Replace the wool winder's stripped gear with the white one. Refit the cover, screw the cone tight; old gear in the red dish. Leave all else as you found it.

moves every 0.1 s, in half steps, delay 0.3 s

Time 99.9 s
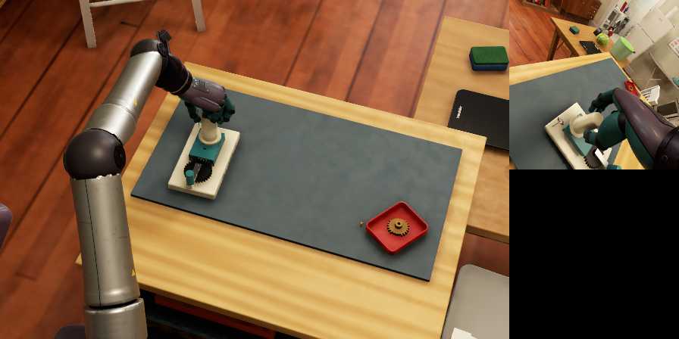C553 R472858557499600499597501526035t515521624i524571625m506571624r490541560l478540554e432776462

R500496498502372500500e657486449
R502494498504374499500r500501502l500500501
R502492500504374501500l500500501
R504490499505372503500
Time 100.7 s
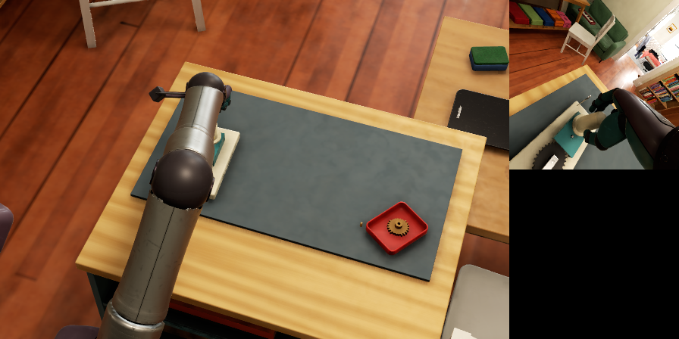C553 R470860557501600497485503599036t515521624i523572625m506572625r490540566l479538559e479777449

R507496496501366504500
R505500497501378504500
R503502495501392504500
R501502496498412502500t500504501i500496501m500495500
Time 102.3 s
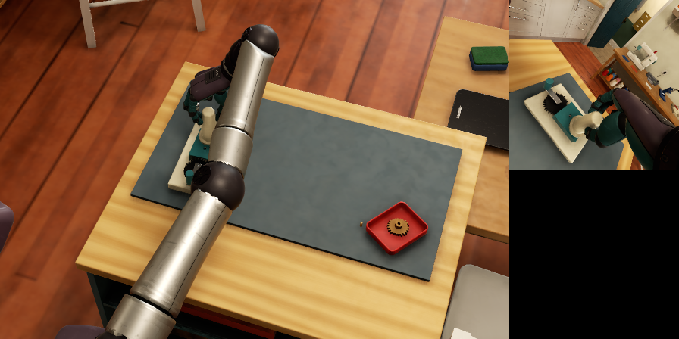C553 R471858557500600500400500496024t515527624i523566625m506565624r490540562l479540556e480816477

R499498496500604500500t504521494i498490497m500492497r500501497l500501498
R499498496500616500500t504518495i499491497m499493497l500501498
R499498496502624502500t504516496i498492498m499494498e497386407
R499498494502626502500i499493498r500501499l500501499
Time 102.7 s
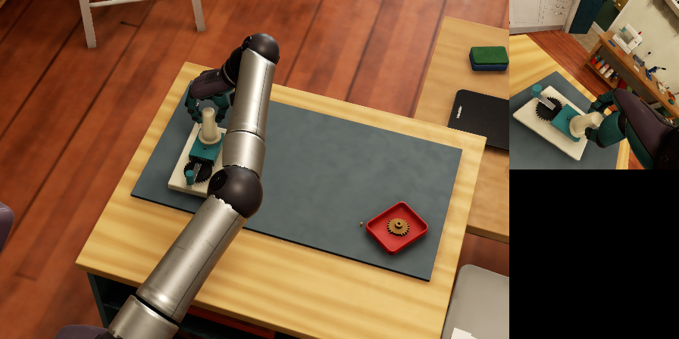C553 R471858557500600499405501532024t514526624i524565625m507565625r490540559l479540553e491802462

R499500494502628500500t504516496
R497500496500628500500i499493498r499501499
R497500496500628500500t504517496i498492498r499501499
R497500496502626500500m500493498
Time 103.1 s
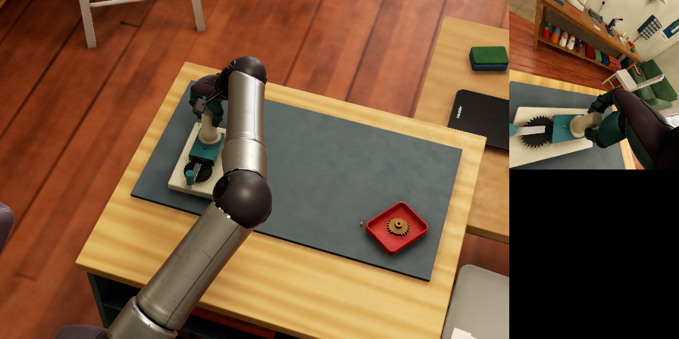C553 R471858557500600499447501585024t514526624i524565625m506565625r490541557l478541551e487783449

R497500496502624498500t505519495i499491497r500501500
R497498496502622498500m500492497
R497498496502624498500t505518495
R498498498502626498500t505518495e368528552
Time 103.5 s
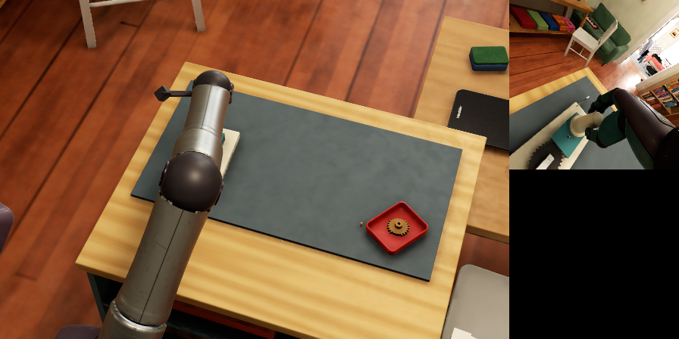C553 R471859557499600498515502599024t513527624i523566625m505565625r490542556l478542551e460770450

R498498498501628496500t505519494i498489497m500491497
R498496498499628496500t505520494i498488497
R498496498499628496500t504521494m500491497
R498496500499626496500
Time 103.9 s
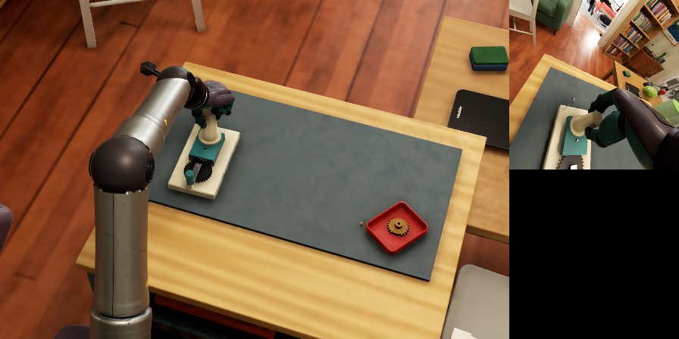C553 R471858557498600499574502567024t514527624i524566625m506565625r490543556l478542551e438772457

R498498500500626498500t503520494i498489497m500492497
R496498499500606498500t502510498i499495499m500496499
R496498499500574498500t501500500i500501500m500501500
R498498498498540498500t501498500i500503500m500502500
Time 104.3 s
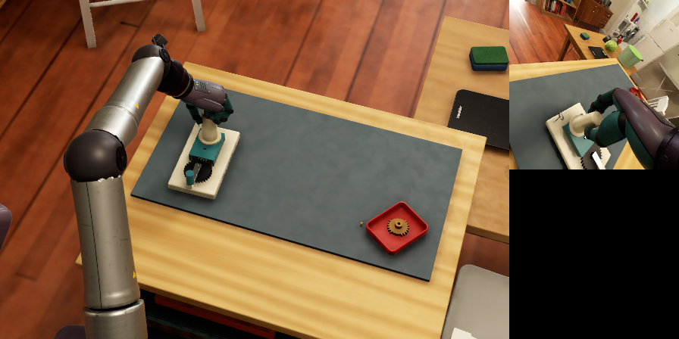C553 R471858557499600500600501502024t515526624i524565625m506565625r490543556l478542551e430785470

Rt501496500i500504500m500504500
R500498498500478500500t501496500i500504500m500504500
R500498498500432502500t501497500
R499496496500392502500r500499502l500499501
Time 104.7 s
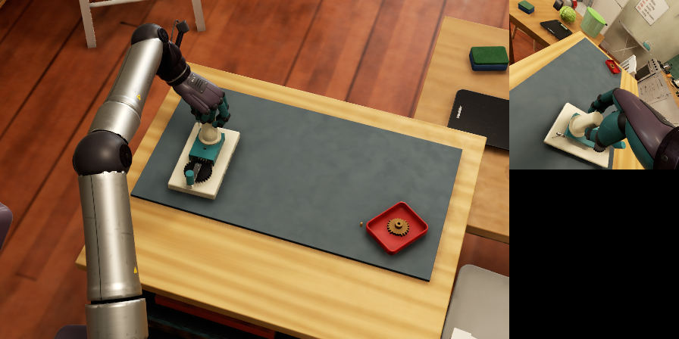C553 R471858557500600500593500462028t514525625i524568625m506567625r490543556l478542551e431796478

R499496494500372500500m500501500r500498506l501498505e515388407
R499498496502362500500r500499505l500499504
R497498496502358500500r500499503l500499503
R497498496502360500500m501501500r500500502l500500502
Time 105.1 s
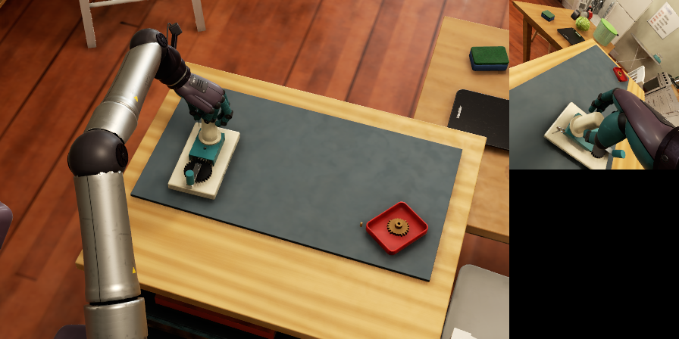C553 R471858557499600499600501498035t515521624i524571625m506571625r490542557l478541552e430782468

R497498496502364502500r500500502
R499496496504370501500r500500502l501500502
R502494498504374501500r500500502
R502492498504374501500t500501500r500500502l500500502
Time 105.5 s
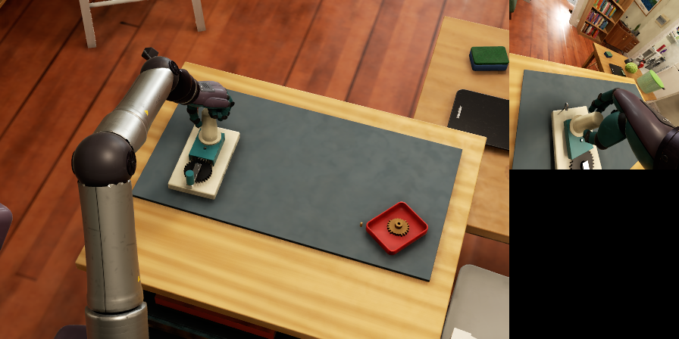C553 R471859557499600498573502568035t515521624i524571625m506572625r490541562l478540556e442770455

R502492500504372501500r500500502l500500502
R504490501505368503500
R506488501505366505500r500499501
R506488499505362505500
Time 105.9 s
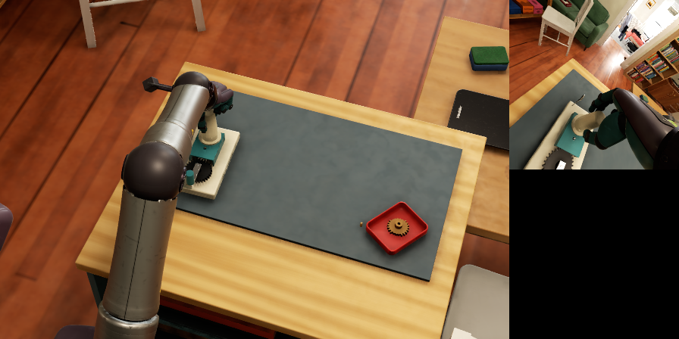C553 R471860556500600497519503598035t515521624i524571625m507572625r490541564l479540558e461770450

R506490499505360505500
R505494497503362505500
R505498497501374506500
R504500497501388504500
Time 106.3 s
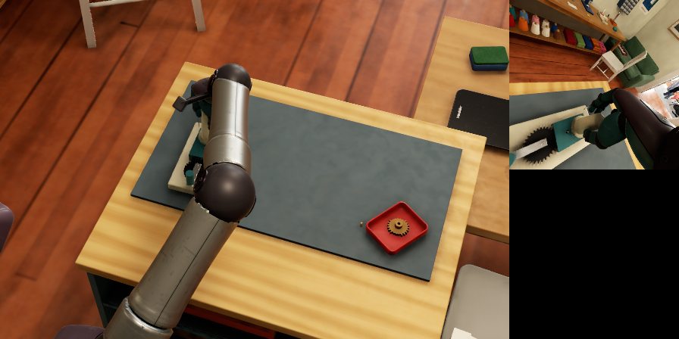C553 R470859557501600498440502580035t515522624i524571625m507572625r490540566l478539559e490790453

R503502495500402502500t500505500i500495500m500495500
R501500494500426502500
R499502494498450500500t500505500i500495500m500495500
R499500494t500501500i500499500m499500500
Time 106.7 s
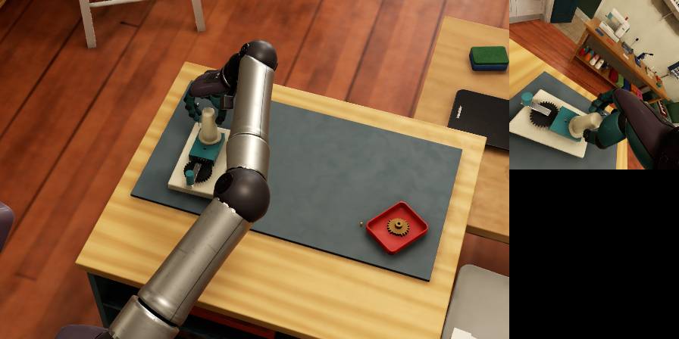C553 R471858557500600500403500523034t515522625i524571625m507572625r490540566l478539559e487808469

Rt500515496i499493498m499495498r500500499l501500499
Rt502528490i498487496m499489495r500500497l501500497
Rt502532487i498485495m500486494
Rt503529489m500488495r500500497
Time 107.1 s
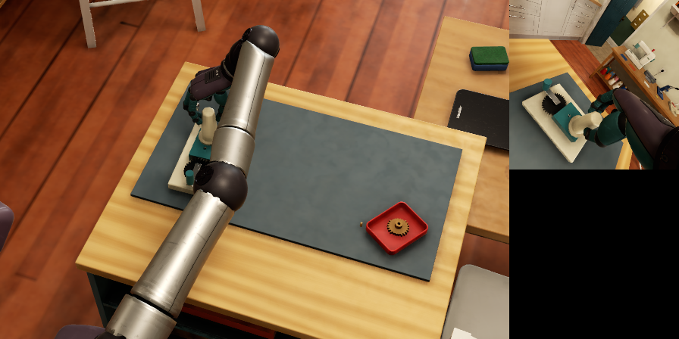C553 R471858557500600500400500496027t516525625i524567626m506567625r490540566l478540559e479815477

Ri498484495r500500497l500500498
R499500496500512500500t503527490i497485496m500488496l500500498
R499500496500536500500t502525491i497487496m500490496r500500497l500501498
R499500494500558500500t502523493i498489497m500491497r500500497l501501498e575442427
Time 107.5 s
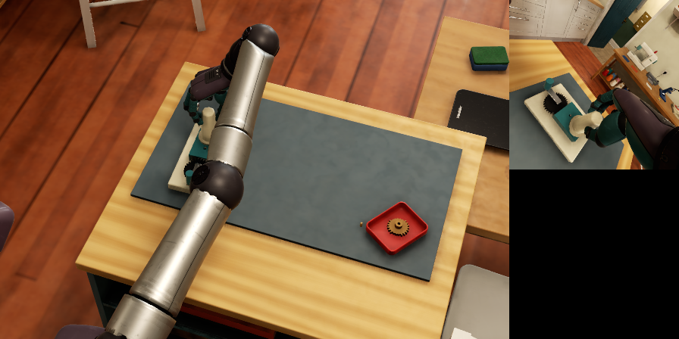C553 R471858557500600500400500495023t515528624i524566625m506565624r490540563l479540557e479816477

R499500496500576500500t502519495i499491498m499493498l500501498
R497498496500596500500t502517495m500494498r500501497l500501498
R497498496500610500500t503516496i498492498l500500498
R497500496502620502500t503515496i498493498m500496499l500501498
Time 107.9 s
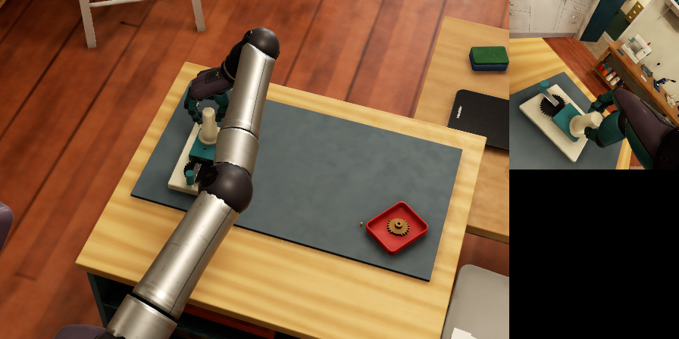C553 R471858557500600499401500515023t514527624i524566625m506565624r490540559l479541554e488808468

R499500496502624502500t503515496i499494498r500501499
R499500496502626500500
R497502496500626500500t504517495m500495498r499502499
R497502496500626500500t504518495i498492498m500494498
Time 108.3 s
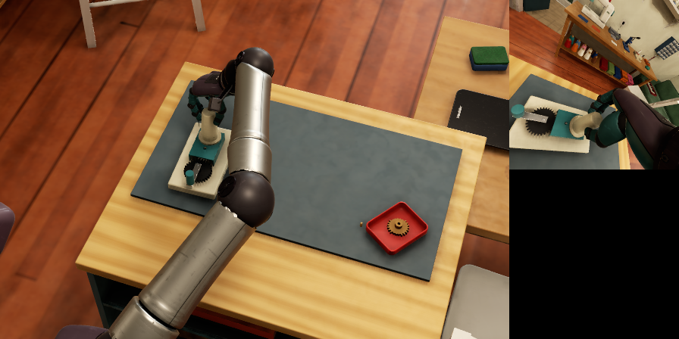C553 R471858557500600499427501569024t514526624i524565625m506565625r490541557l478541551e491790452

R497502496502624500500t505521494i498491497m500492497
R497500496502624498500t505523493i498489497m500491497
R497500496502622498500t506524492m500490497
R498498498502622498500t506525492i498488497
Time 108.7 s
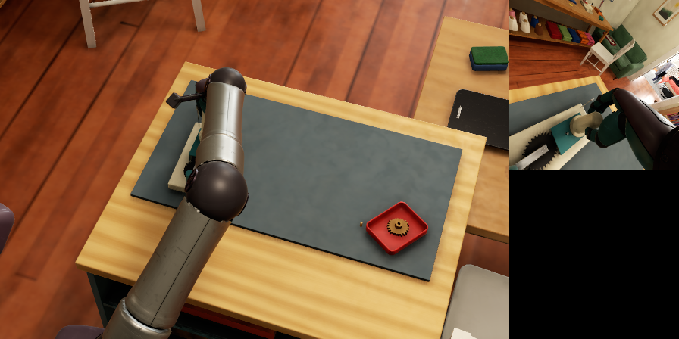C553 R471858557499600498489502599024t514527624i524565625m506566624r490542556l478542551e471773448

R498498498500624498500t506524492e357518548
R498498498499626496500i498487496
R498498500499626496500t505522493i498488496
R498498500499626496500t504521494m500491497
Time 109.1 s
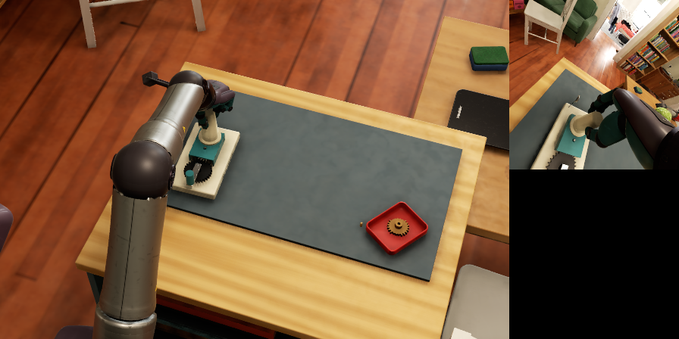C553 R471858557498600499555502584023t515528624i524566625m506566625r490543556l478542551e444769454

R498498498499626496500t504520494i498489497
R498498498497626496500t504520494i498490497m500493497
R498498498498616498500t503513497i499494499m500495499
R498498498498586498500t501503500i500499500m500499500
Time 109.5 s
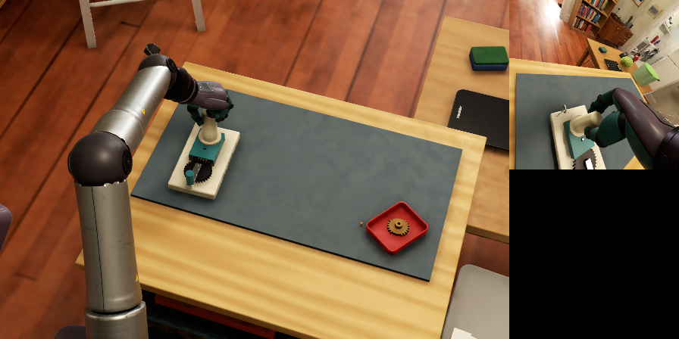C553 R471858557498600500596501529023t515527624i524566625m506565625r490543556l478542551e431779465

R498498498498552498500t500499500i500501500m500502500
R498498498498526500500t501497500i500504500m500504500
R498498498498498500500t501496500i500505500m500505500
R498498498500452500500
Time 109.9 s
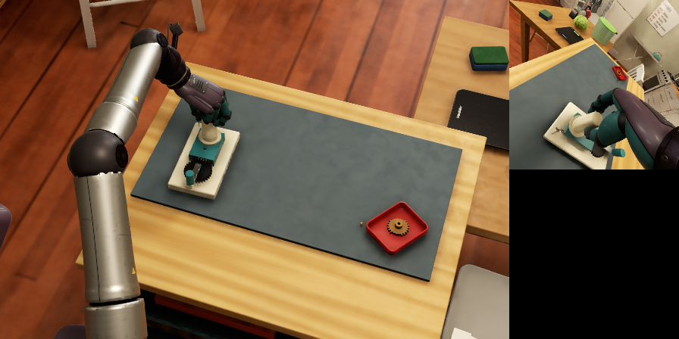C553 R471858557500600500595501470025t514525625i524566625m506566625r490543556l478542551e430793476

R499498496500408500500r500499502l500499502e493408430
R499496494502378500500r500499504l500499503
R497496495500364500500r501497505l501498506
R495498497500360500500r500499506l500499504
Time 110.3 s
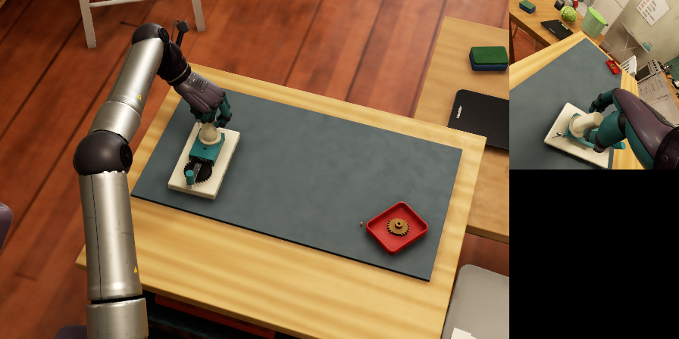C553 R471859557499600500597500476034t515522625i524571625m506571625r490543556l478542551e429788473

R495498497502360500500m500501500l500500503
R497498496502364500500r500501503l500500502
R499496496504368501500t500501500r500500502
R500494498504372499500r500500502
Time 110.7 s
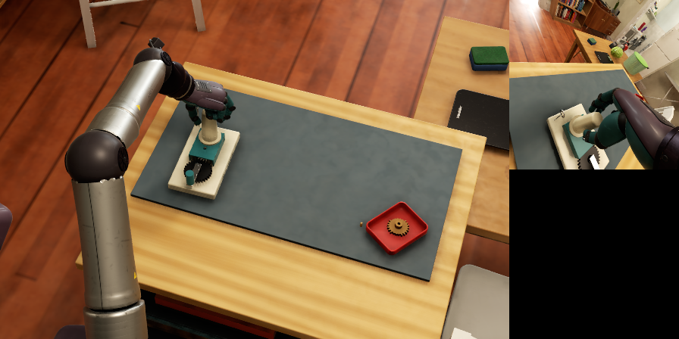C553 R471859557499600499592502539035t515521625i524571625m506571625r490540561l478540556e433776462

R502492500504374501500l501500501
R502492500504374501500r500500501
R504490499505370503500
R504488501505366503500l500499501e680604499
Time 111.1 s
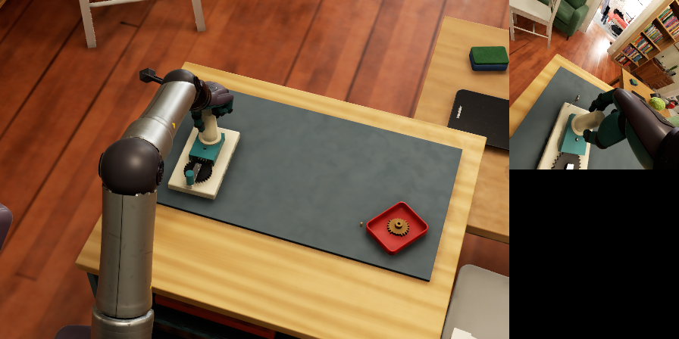C553 R471860556499600498542503591035t515522625i524571625m506572625r490540565l478540558e451769452

R506486501505364505500e650628524
R506488501505362505500
R508492498503360505500
R505496497503368504500
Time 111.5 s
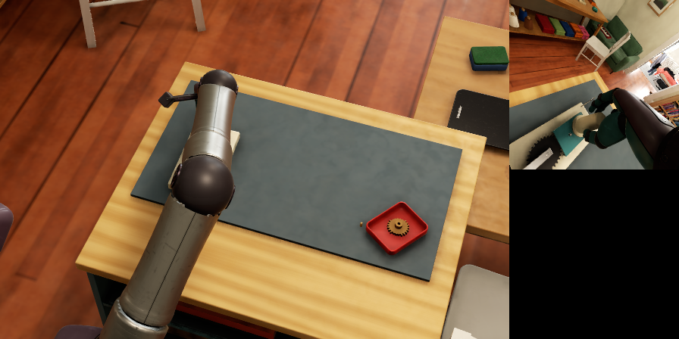C553 R470859557501600497463503593035t515522625i524571625m506572625r490540566l479539559e485783450

R503500495501382504500
R503502495500394502500t500502499i500498500m500499500
R503502495498416502500t500506500i500495500m500496501
R501500494498442502500i500495500m500496500
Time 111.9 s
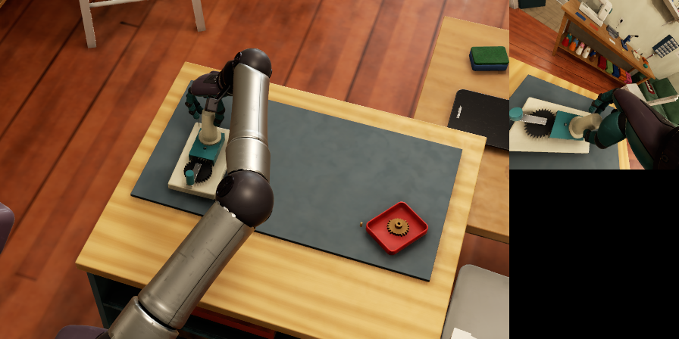C553 R471858557501600500413501550035t515522625i524571625m506572625r490540566l478539560e492799459

R498500492498466500500i500495500m500495500
Rt500502499i500499499m500499499
R499500494t501516495i499493498m500494498r500500499l500500499
Rt502528490i498488496m500489495r500500497l501500497
